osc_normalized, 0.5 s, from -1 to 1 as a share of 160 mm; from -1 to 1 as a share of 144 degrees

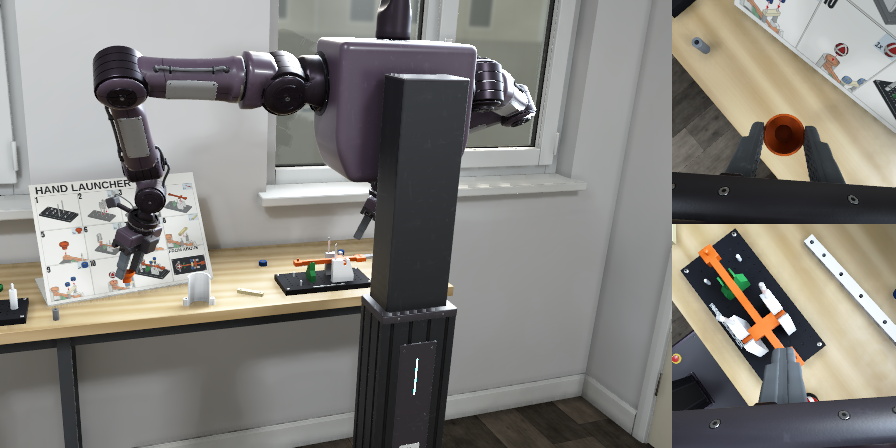R 379 -90 135, 21 34 -92, 84 -54 0, 0. L 330 518 102, 23 26 -94, 71 -70 -2, 37. Base. Camera -1234 597 709, 89 -34 -30, -34 -94 5

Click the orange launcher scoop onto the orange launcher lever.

[0.019, 0.326, -0.143, 0.005, -0.006, 0.017, 1.00, 0.077, -0.752, 0.171, -0.012, 0.016, -0.139, 0.50, 0.000, 0.000, 0.000]
